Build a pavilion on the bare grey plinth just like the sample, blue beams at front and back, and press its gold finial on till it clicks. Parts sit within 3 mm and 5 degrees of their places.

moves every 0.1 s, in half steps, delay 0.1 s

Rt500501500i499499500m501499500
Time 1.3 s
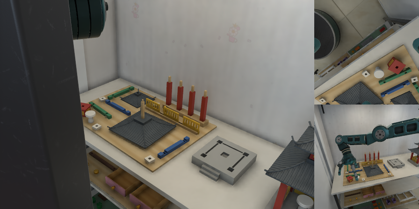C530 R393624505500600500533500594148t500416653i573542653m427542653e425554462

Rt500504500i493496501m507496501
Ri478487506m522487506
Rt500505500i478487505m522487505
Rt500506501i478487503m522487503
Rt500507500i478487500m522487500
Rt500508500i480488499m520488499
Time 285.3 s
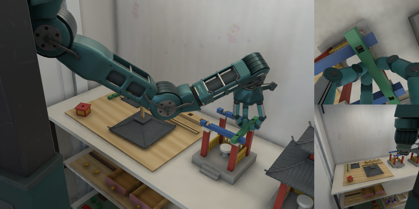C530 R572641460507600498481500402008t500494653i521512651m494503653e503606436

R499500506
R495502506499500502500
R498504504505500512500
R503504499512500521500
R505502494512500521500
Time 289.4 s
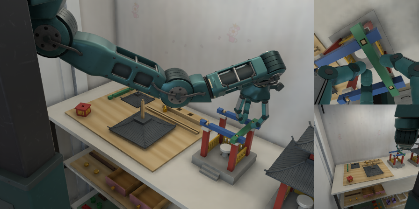C530 R572637461490599506480504402017t500489651i527515654m493504653e510596435

Rt500495499i496498501
Rt500495500i496498501
Rt500493500i496498500
Rt500492501i496498501
Rt500492501i496498500
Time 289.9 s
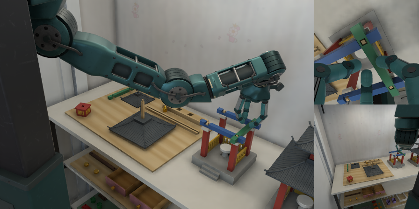C530 R572637461490599506480504402019t500479651i521512655m493504652e510596435

Rt500491501i496498500
Rt500491501i495497499
R496496503t500493501i495497499
R487484513501496498500i495497499
R473474527500492496500i495497499
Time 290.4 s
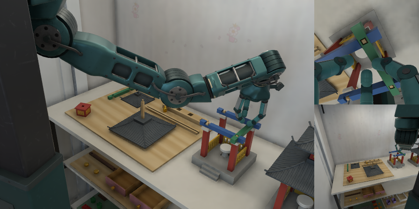C530 R571636461490599506480504402022t500468652i515509655m493504652e510596435

R453476548500490496500i495497499
R436484569500486496500i494497498
R427492578501482494500
R427498580501482494500
R427500578503482495500
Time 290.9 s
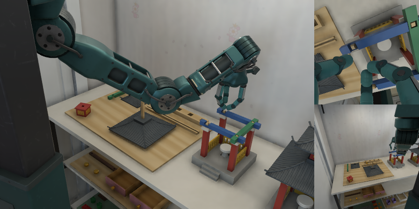C530 R554632479496600506495505400017t500467653i508505653m493504652e500608445

R427498578503482495500
R426498577503482495500
R427498578501482494500
R427500578501484494500
R427500578501484494500
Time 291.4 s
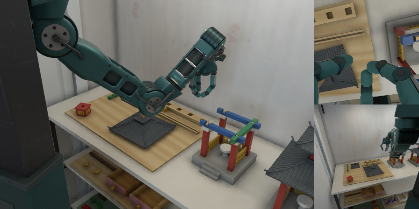C530 R534631500501600507512506401017t500467653i508505653m493504652e489616456

R428498576503482495500
R428498576503482495500
R427498578501482494500
R427500578501482494500
R427500578503482495500
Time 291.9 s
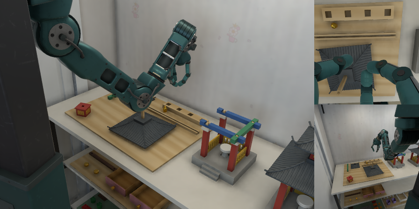C530 R515631521506599508528506404017t500467653i508505653m493504652e479618467

R427498578504482493500
R428498576502484492500
R427498575502484492500
R427498578503482495500
R427498578503482495500
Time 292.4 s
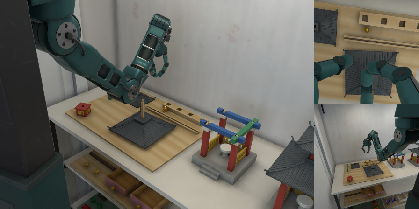C530 R495631542511599511544505410017t500467653i508505653m493504652e468617478

R427498578504482493500
R427498578504482493500
R428498576502482492500
R427498578502482492500
R427498578503482495500
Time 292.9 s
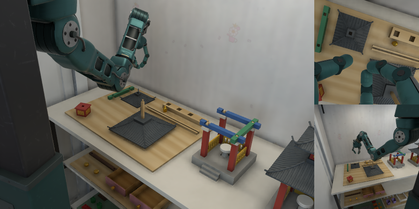C530 R477630561516598514557503418017t500467653i508505653m493504652e460613487

R428498576503482495500
R428500576504482493500
R430504572504484493500
R445512555503488495500
R463516538502490496500
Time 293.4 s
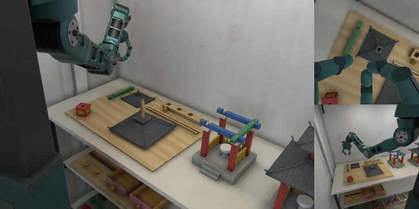C530 R457631583519596519570500429017t500467653i508505653m493504652e447602500

R484512519
hold
hold
hold
R500500500
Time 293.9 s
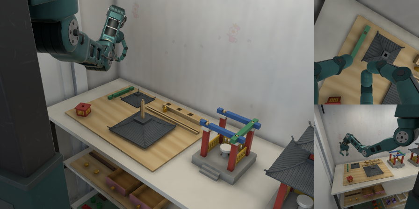C530 R455633585519596520572500430017t500467653i508505653m493504652e446601501

R500508500e500508500
R500520500e500520500
R500534500e500534500
R500544500e500542500
R500552500e499548497
